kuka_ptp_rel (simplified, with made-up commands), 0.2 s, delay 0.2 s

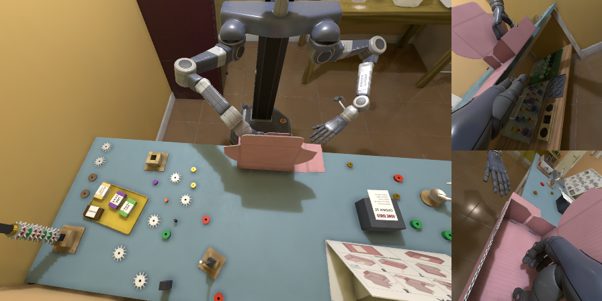R joints 33 98 -97 77 124 -55 -44, 537 -55 815, 1 0 -100, 21 98 0, 42, tips 15 18 124, 21 76 125, 4 75 125, -13 75 122, -28 78 110. L joints 105 78 -116 105 131 -41 -86, 363 295 690, 22 -22 -95, -56 77 -31, 29, tips 56 -104 74, 27 -143 97, 4 -153 102, -18 -144 97, -40 -122 85. Torso joints 390. Base. Camera 1014 -102 1641, -48 -10 -87, -11 99 -6

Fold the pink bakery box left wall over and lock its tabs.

R: PTP_REL {A1 -0.19, A2 -1.93, A3 -0.75, A4 -0.23, A5 -1.37, A6 1.13, A7 -0.45}
R: GRIP(42.0)
L: PTP_REL {A1 -2.39, A2 -0.50, A3 1.00, A4 -1.57, A5 -0.28, A6 0.24, A7 1.20}
L: GRIP(29.6)
